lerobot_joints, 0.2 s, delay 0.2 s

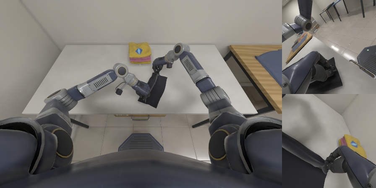R joints 27 59 -57 60 72 -73 -46, 604 -121 874, -1 -2 -100, 44 90 -3, 0, tips 15 41 125, 23 51 126, 7 51 126, -12 47 122, -28 49 110. L joints 32 57 -84 92 91 -71 -56, 381 -17 871, -3 -8 -100, 31 95 -9, 0, tips 12 -44 122, 22 -48 125, 2 -50 126, -13 -47 122, -27 -49 109. Torso joints 571. Base. Head 0 60. Camera 101 0 1415, 50 0 -87, 0 -100 0
{"right_j1.pos": 27.5, "right_j2.pos": 59.0, "right_j3.pos": -57.4, "right_j4.pos": 60.4, "right_j5.pos": 71.7, "right_j6.pos": -72.7, "right_j7.pos": -45.6, "right_grip.pos": 0, "right_thumb_x.pos": 14.9, "right_thumb_y.pos": 41.3, "right_thumb_z.pos": 125.2, "right_index_x.pos": 22.6, "right_index_y.pos": 51.2, "right_index_z.pos": 125.9, "right_middle_x.pos": 6.8, "right_middle_y.pos": 50.6, "right_middle_z.pos": 125.9, "right_ring_x.pos": -12.4, "right_ring_y.pos": 47.2, "right_ring_z.pos": 122.0, "right_little_x.pos": -28.1, "right_little_y.pos": 49.1, "right_little_z.pos": 109.7, "left_j1.pos": 31.7, "left_j2.pos": 57.2, "left_j3.pos": -84.0, "left_j4.pos": 91.5, "left_j5.pos": 91.1, "left_j6.pos": -70.6, "left_j7.pos": -56.2, "left_grip.pos": 0, "left_thumb_x.pos": 11.5, "left_thumb_y.pos": -43.9, "left_thumb_z.pos": 122.3, "left_index_x.pos": 21.7, "left_index_y.pos": -48.2, "left_index_z.pos": 125.0, "left_middle_x.pos": 1.5, "left_middle_y.pos": -49.7, "left_middle_z.pos": 125.7, "left_ring_x.pos": -12.9, "left_ring_y.pos": -47.3, "left_ring_z.pos": 122.0, "left_little_x.pos": -27.2, "left_little_y.pos": -49.1, "left_little_z.pos": 109.0, "t1.pos": 571.3, "forward.pos": 0.0, "left.pos": 0.0, "turn_left.pos": 0.0, "pan.pos": -0.1, "tilt.pos": 60.1}

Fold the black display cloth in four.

{"right_j1.pos": 22.5, "right_j2.pos": 60.9, "right_j3.pos": -56.2, "right_j4.pos": 56.7, "right_j5.pos": 72.2, "right_j6.pos": -71.6, "right_j7.pos": -45.8, "right_grip.pos": 0, "right_thumb_x.pos": 19.5, "right_thumb_y.pos": 78.9, "right_thumb_z.pos": 104.8, "right_index_x.pos": 18.6, "right_index_y.pos": 30.6, "right_index_z.pos": 115.6, "right_middle_x.pos": 5.3, "right_middle_y.pos": 38.6, "right_middle_z.pos": 120.5, "right_ring_x.pos": -12.4, "right_ring_y.pos": 47.1, "right_ring_z.pos": 122.0, "right_little_x.pos": -28.0, "right_little_y.pos": 49.0, "right_little_z.pos": 109.7, "left_j1.pos": 34.9, "left_j2.pos": 58.2, "left_j3.pos": -83.5, "left_j4.pos": 92.5, "left_j5.pos": 91.5, "left_j6.pos": -72.8, "left_j7.pos": -55.8, "left_grip.pos": 0, "left_thumb_x.pos": 18.8, "left_thumb_y.pos": -72.8, "left_thumb_z.pos": 106.7, "left_index_x.pos": 18.5, "left_index_y.pos": -30.0, "left_index_z.pos": 115.7, "left_middle_x.pos": 4.5, "left_middle_y.pos": -39.6, "left_middle_z.pos": 120.3, "left_ring_x.pos": -12.8, "left_ring_y.pos": -47.1, "left_ring_z.pos": 121.9, "left_little_x.pos": -27.1, "left_little_y.pos": -49.0, "left_little_z.pos": 109.0, "t1.pos": 571.2, "forward.pos": 0.0, "left.pos": 0.0, "turn_left.pos": 0.0, "pan.pos": 0.0, "tilt.pos": 59.9}
